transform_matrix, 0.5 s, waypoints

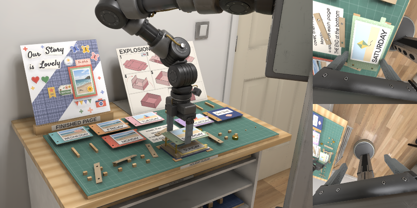R 305 -86 1318, 0 0 -100, 0 -100 0, 110. L 215 422 919, 0 0 -100, -65 -76 0, 93. Base. Camera -842 189 1448, 89 27 -37, 30 -95 3
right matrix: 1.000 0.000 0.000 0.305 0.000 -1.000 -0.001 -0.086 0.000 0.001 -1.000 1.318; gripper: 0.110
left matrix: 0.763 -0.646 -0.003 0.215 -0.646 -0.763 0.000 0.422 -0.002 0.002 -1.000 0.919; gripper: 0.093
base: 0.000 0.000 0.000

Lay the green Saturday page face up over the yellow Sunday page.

right matrix: 1.000 0.000 0.000 0.304 0.000 -1.000 -0.001 -0.087 0.000 0.001 -1.000 1.318
left matrix: 0.769 -0.639 0.000 0.215 -0.639 -0.769 0.000 0.422 0.000 -0.001 -1.000 0.890; gripper: 0.088
